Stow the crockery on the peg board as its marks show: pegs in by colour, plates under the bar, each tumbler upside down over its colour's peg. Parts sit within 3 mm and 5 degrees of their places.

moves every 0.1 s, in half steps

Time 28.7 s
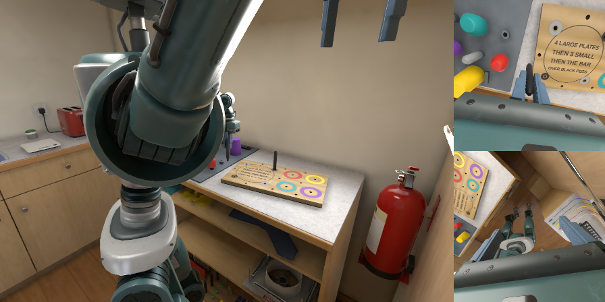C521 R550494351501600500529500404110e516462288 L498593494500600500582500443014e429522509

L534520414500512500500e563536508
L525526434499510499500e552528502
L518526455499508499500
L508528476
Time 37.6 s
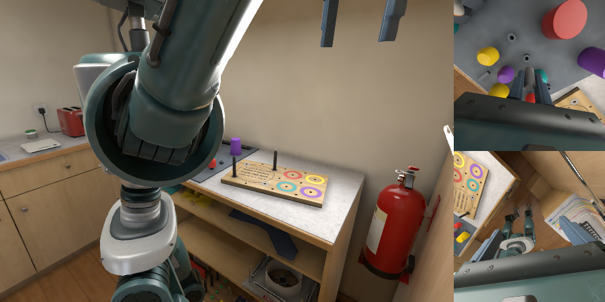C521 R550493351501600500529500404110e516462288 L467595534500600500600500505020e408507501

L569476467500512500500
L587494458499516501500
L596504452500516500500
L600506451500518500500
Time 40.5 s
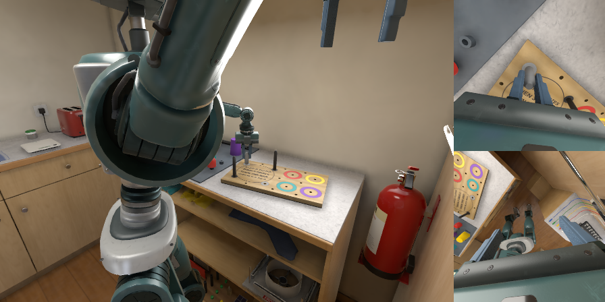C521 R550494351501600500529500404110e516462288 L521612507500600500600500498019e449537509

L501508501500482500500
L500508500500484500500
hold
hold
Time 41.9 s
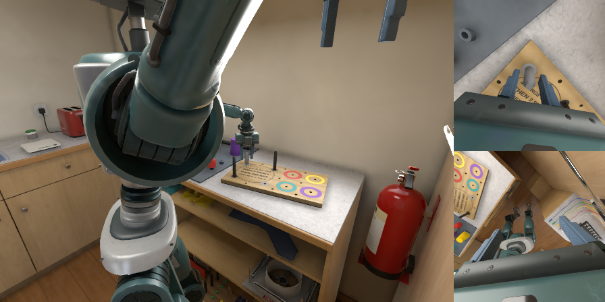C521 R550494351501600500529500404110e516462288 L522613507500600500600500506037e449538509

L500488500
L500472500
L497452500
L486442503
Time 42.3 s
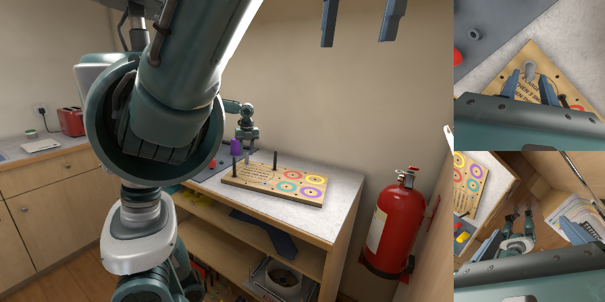C521 R550494351501600500529500404110e516462288 L521606507501600500600499506037e448536509

L469444502
L445458503
L422476506500502500500
L404490507499504501500
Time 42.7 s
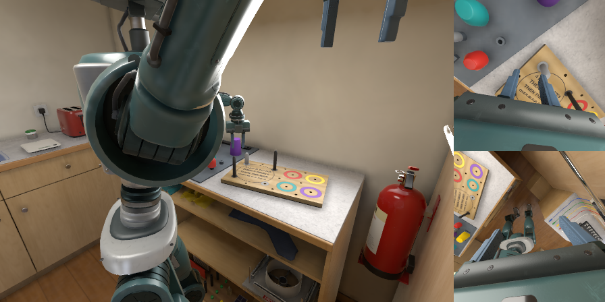C521 R550494351501600500529500404110e516462288 L508598508501600500600499505037e437528510

L395498506499504501500
L391500508500504500500
L391500508
L394502508499502501500
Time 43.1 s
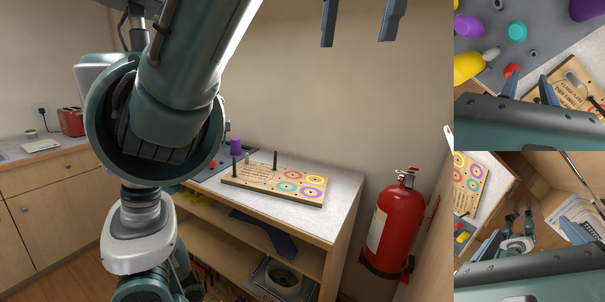C521 R550494351501600500529500404110e516462288 L488598510501600500600499503037e419513506

L397502508499504501500e438438465
L409506507e448452466
L426510504500502500500
L450512503
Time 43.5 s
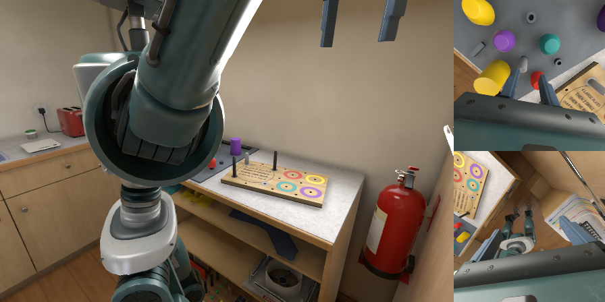C521 R550493351501600500529500404110e516462288 L467599511500600500600500501037e408502500

L472512502
L490510501
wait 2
L500500500
hold
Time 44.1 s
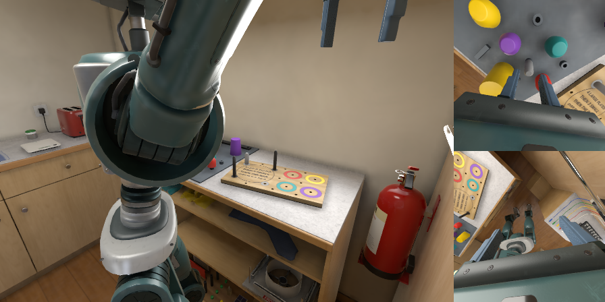C521 R550494351501600500529500404110e516462288 L465601511500600500600500501037e407500499

L500504500
L499508499
L499518499
L499530499
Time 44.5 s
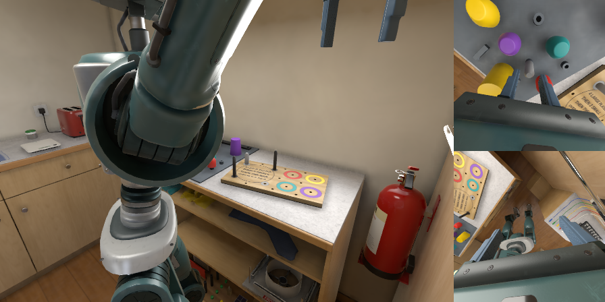C521 R550494351501600500529500404110e516462288 L465603511500600500600500501037e408501499

L499538499
L500542500
L500536500
L500524500
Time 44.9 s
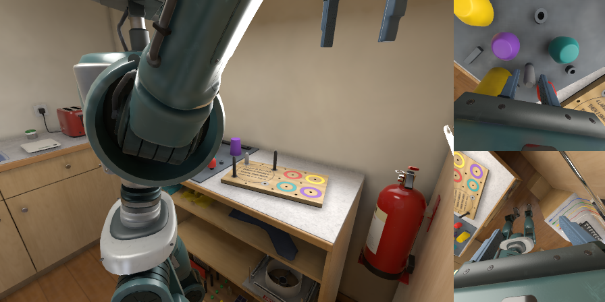C521 R550494351501600500529500404110e516462288 L465611511500600499600500501037e411505502

L500514500
hold
hold
L500498500501502501462
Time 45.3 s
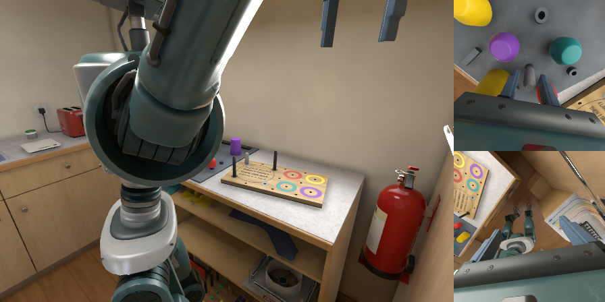C521 R550494351501600500529500404110e516462288 L465613511500600500600500501037e412505502

hold
L500500500500500500500
hold
hold
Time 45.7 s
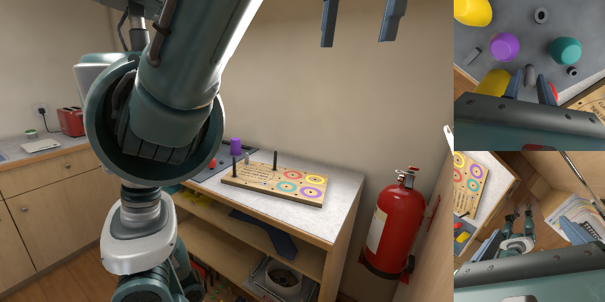C521 R550494351501600500529500404110e516462288 L465612511500600500600500501030e412505502

hold
hold
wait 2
L500494500
L500484500
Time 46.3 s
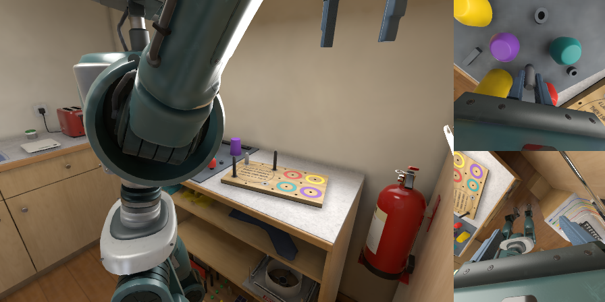C521 R550494351501600500529500404110e516462288 L465612511500600500600500501020e412505502

L500464500
L500444500
L504432496500502500500
L512428489500504500500
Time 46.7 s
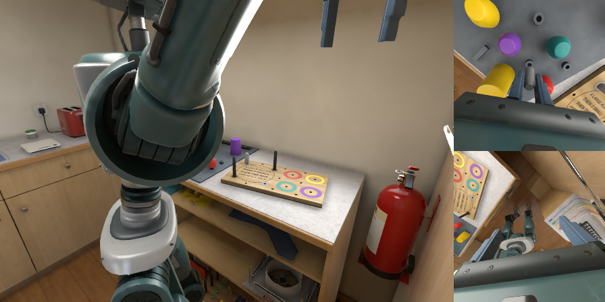C521 R550494351501600500529500404110e516462288 L465602511500600500600500500020e408500499

L529436478500510500500
L549450464500516500500e503516506
L567466452500522500500
L582476441500526500500
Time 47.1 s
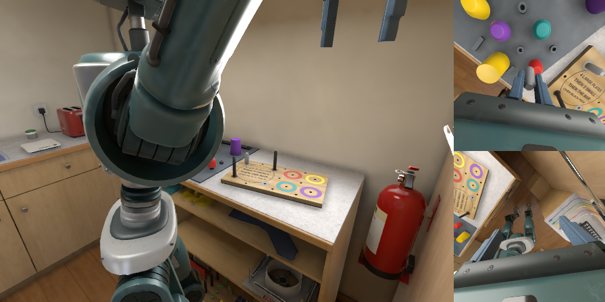C521 R550493351501600500529500404110e516462288 L474590504500600501599500489020e408502500

L589484434500528500500
L590486432500528500500
L590486432499528499500
L590484432499528499500
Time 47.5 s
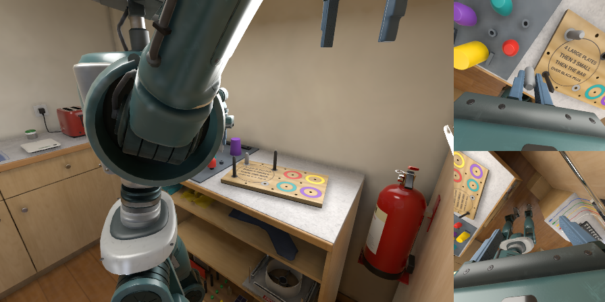C521 R550494351501600500529500404110e516462288 L493587490500600500595500469020e423516508

L590484432500528500500
L590484432500528500500
L590484432500530500500
L590484432500530500500
